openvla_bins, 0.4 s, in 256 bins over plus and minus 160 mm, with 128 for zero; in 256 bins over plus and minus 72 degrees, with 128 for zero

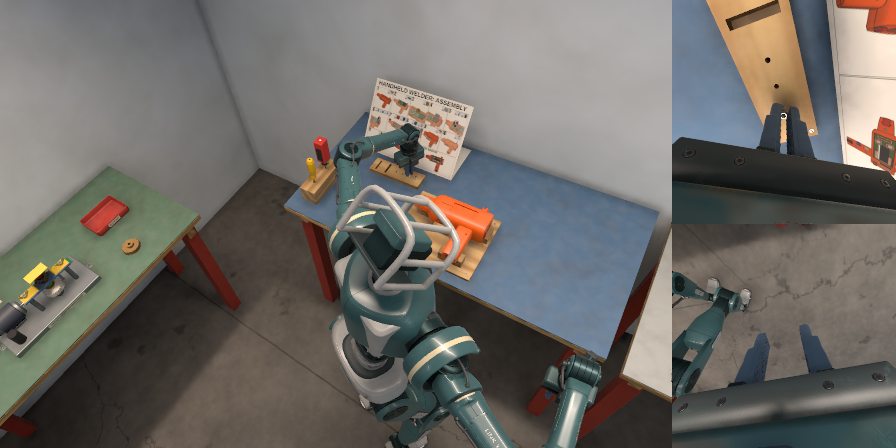R 578 454 1223, 12 59 80, 84 37 -40, 38. L 295 -210 1900, 12 59 80, 89 -42 18, 8. Base. Camera 1471, -12 -59 -80

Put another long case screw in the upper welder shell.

128 128 128 128 128 128 88 127 123 121 128 128 128 0 128 128 128
